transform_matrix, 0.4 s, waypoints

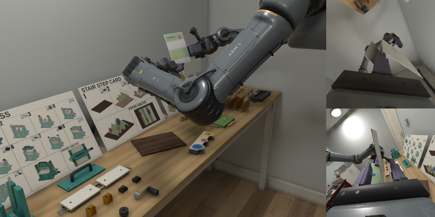R 523 -31 1200, -1 100 0, 93 0 -36, 51. L 480 72 1159, 0 -100 0, 73 0 69, 0. Base. Camera -124 979 1396, 57 -74 -35, -80 -60 -3
right matrix: 0.357 0.934 -0.005 0.523 0.003 0.005 1.000 -0.031 0.934 -0.357 -0.001 1.200; gripper: 0.051
left matrix: 0.685 0.728 -0.003 0.480 -0.002 -0.002 -1.000 0.072 -0.728 0.685 0.000 1.159; gripper: 0.000
base: 0.000 0.000 0.000

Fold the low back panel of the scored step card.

right matrix: 0.356 0.934 -0.004 0.523 0.001 0.004 1.000 -0.031 0.934 -0.356 0.000 1.200; gripper: 0.001
